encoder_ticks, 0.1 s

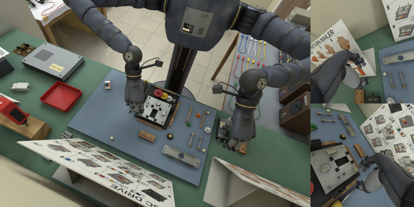R joints 103 50 -117 122 56 -50 64, 493 -144 73, -4 0 -100, 92 39 -4, 38, tips 15 22 124, 25 77 126, 7 72 125, -10 40 66, -21 39 59. L joints 102 48 -100 109 61 -78 80, 579 210 165, 0 1 -100, -97 -25 0, 34, tips 15 -22 124, 24 -71 126, 6 -72 126, -10 -40 66, -21 -39 59. Torso joints 652. Camera 869 -33 708, -54 -6 -84, -26 96 10
3216,2619,718,3433,2682,1477,2771,38,15,22,124,25,77,126,7,72,125,-10,40,66,-21,39,59,3207,2589,910,3284,2738,1158,2956,34,15,-22,124,24,-71,126,6,-72,126,-10,-40,66,-21,-39,59,652

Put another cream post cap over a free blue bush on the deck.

3234,2617,712,3374,2729,1511,2706,35,15,22,124,24,71,125,7,72,125,-10,40,66,-21,39,59,3206,2588,909,3282,2737,1160,2956,34,16,-23,124,24,-71,126,6,-72,126,-10,-40,66,-22,-39,59,652
